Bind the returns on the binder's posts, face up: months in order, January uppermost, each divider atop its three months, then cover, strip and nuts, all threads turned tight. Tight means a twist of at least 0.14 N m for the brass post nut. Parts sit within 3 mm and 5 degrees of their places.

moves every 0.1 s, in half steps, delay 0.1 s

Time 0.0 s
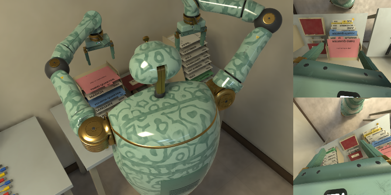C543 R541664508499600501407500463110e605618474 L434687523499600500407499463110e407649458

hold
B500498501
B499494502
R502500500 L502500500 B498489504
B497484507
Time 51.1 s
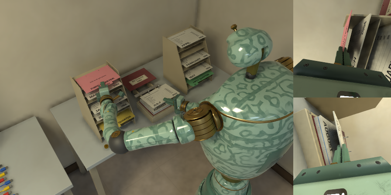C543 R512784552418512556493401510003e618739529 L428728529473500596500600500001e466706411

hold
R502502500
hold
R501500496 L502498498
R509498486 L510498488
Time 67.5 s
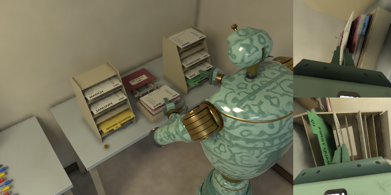C543 R574776610417501556499400500003e653721546 L513786552474511596506599491013e502741444

R519496472 L517500472
R539496448 L523498449e483508467
R552496424 L515500430502500500509e476508452
R560494413 L476502427505500503500e465500446
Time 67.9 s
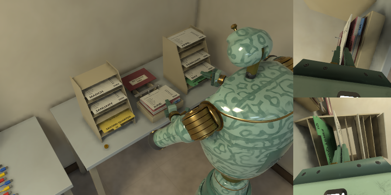C543 R577776604418500557500400500003e660720546 L516786546474511596506599491013e501742440

R560494409 L436504433507500505500e457488445
R551494406 L411502440507498505500e451480448
R533494406 L407504441507498505500e454478452
R489492412 L407504443507500505500
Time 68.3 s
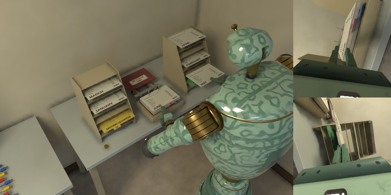C543 R590775585418501557499400500003e674716541 L506787532473507596504600494022e492740428

R442490424 L405504443507500503500
R412490436e460530506 L404504446505500503500
R403490442e449534508 L404504446505500503500
R404490446 L404502447
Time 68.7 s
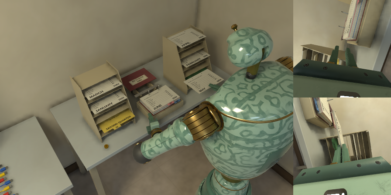C543 R581774569418500557500400500003e673719540 L487788519473503596502600498022e484735419

R406492445 L404500449502498502500
R408490445 L406500449502498502500e478476482
R406490445 L407502451502500502500e482478489
R403490450 L419502461
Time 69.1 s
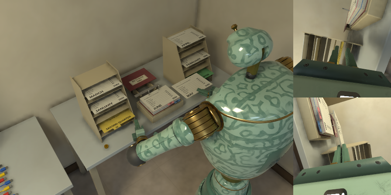C543 R561772558418500557500400500003e661728540 L467788508473500596500600500022e479730413

R399490455498498500500 L433502468
R398488467496498499500e417524494 L455500478
R397488482495500497500e414514497 L473500487
R396488498493500495500 L489500494
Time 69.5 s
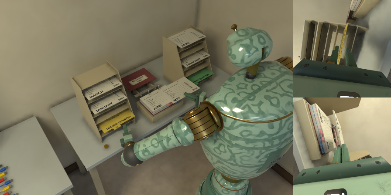C543 R543771549417501556500400501003e645735537 L453789502473500596500600500022e477727412

R400490511493500493500
R414490519493500493500 L500498498
R432492519493500493500
R456494515493498495500
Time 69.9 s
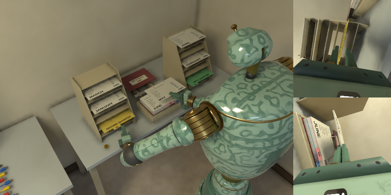C543 R519769550418507556495400506003e628735537 L451789500473500596500600500022e477727412

R473494509
R489498506
R496498503500500500500
hold
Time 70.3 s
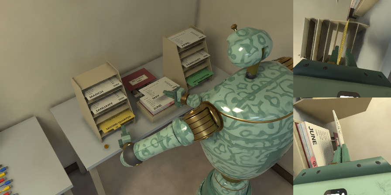C543 R512768552417511555493401510003e622733537 L451789500473500596500600500022e477727412

R502498500
R502500500
R502510500
R504520501500502500500
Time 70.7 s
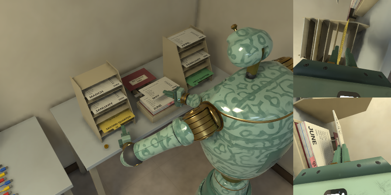C543 R512768552417511555493401510003e622733537 L451789500473500596500600500022e477727412

R504530501
R502534502
R502534500
R502530498
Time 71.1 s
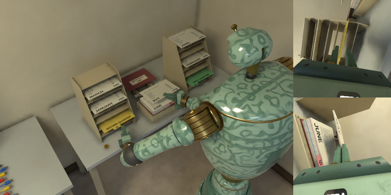C543 R512775553418511556493401510003e621735534 L451789500473500596500600500022e477727412

R502522498
R500514500
R500506500
hold
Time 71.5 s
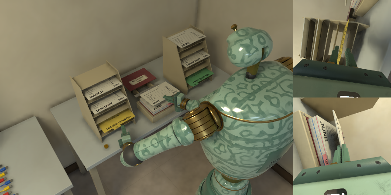C543 R512779553418512556493401510003e619737532 L451789500473500596500600500022e477727412

hold
R502510500
R502522500
R500524498
R500518498502500500510
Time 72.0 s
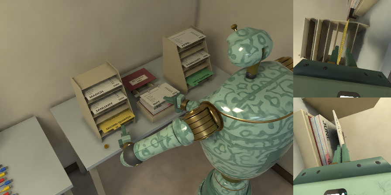C543 R513782553418512556493401510003e619738531 L451789500473500596500600500022e477727412

R500510498
R502504500500500500500
hold
R504500499
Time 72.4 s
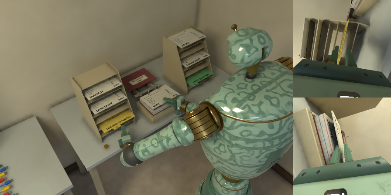C543 R512784552418511556493401510013e617739529 L451789500473500596500600500022e477727412

R510500488
R521496473
R538488464
R553476467502500502500
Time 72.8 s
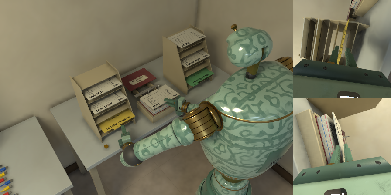C543 R514784550418512556493401510013e620740530 L451789500473500596500600500022e477727412

R554454504503500504500
R549434543505500505509e559464550
R546424566e556450556
R544424571505500503500e557446550
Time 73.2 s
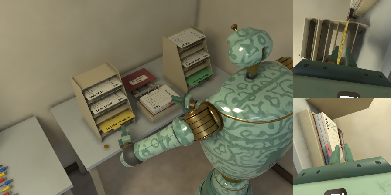C543 R525776550418509556494400508022e632737536 L451789500473500596500600500022e477727412

R544422571505500505500
R546424570505500505500
R547426572505500503500
R547430574505500503500
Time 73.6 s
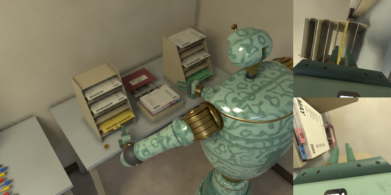C543 R534760565418506556497400505022e644726545 L451789500473500596500600500022e477727412

R547434574505500503500
R550438576505500503500
R552440579
R553444581502500502500
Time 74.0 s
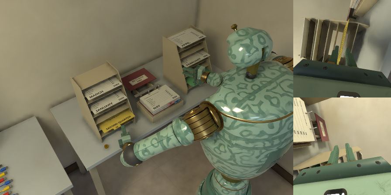C543 R544746580418502556499400502022e655714550 L451789500473500596500600500022e477727412

R553448583502500502500
R553454585
R556460587e533462500
R553462583e526468499
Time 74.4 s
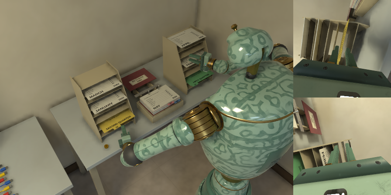C543 R555735598417501556500400501022e665705551 L451789500473500596500600500022e477727412

R547470574e520478498
R541476561e512486500
R528484541e506490501
R517490525
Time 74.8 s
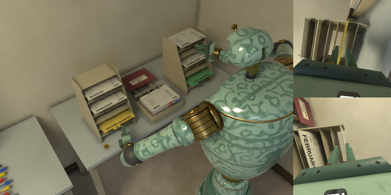C543 R564729612417500556500400501022e669700550 L451789500473500596500600500022e477727412

R508496511
R503498504
hold
hold
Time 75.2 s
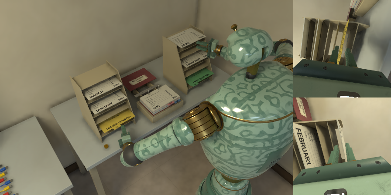C543 R568727617417500556500400501022e669699551 L451789500473500596500600500022e477727412

hold
hold
R500498498
hold
R500498498
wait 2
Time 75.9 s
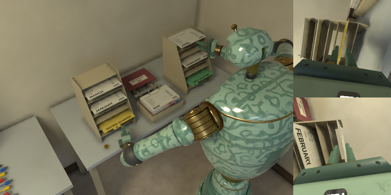C543 R567727617417500556500400500022e669699551 L451789500473500596500600500022e477727412

hold
R490500512
R480500524
R469500539
R468500543
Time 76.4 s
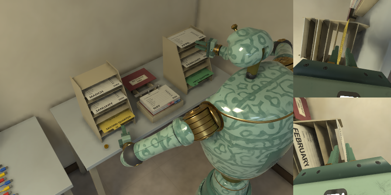C543 R566727618417500556500400500022e667700552 L451789500473500596500600500022e477727412

R472498536
R485498525
R494500511
hold
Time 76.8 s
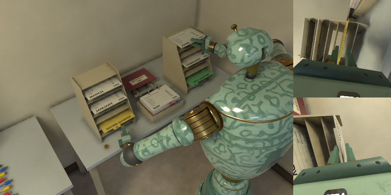C543 R560727627417500556500400500022e658701554 L451789500473500596500600500022e477727412

R500498500
R500498500502500500478
hold
hold
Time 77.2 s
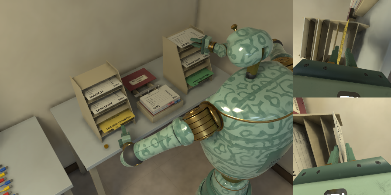C543 R559727627417500556500400500022e658701554 L451789500473500596500600500022e477727412

hold
hold
hold
hold
